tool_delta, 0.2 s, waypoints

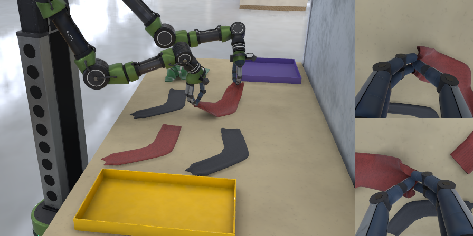R 78 685 1604, 1 100 1, -81 1 -59, 0, tips 0 -7 145, 12 4 146, -12 5 147. L 289 685 1849, 0 100 0, 6 0 -100, 0, tips 0 6 145, 12 -3 146, -12 -6 147. Base. Camera 1571, 0 43 90, 100 0 0

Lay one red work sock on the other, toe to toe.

R503508491500500500501t500524486i500483491m500480489 L495507491500500500501t500477487i500518490m500520490 B500500500
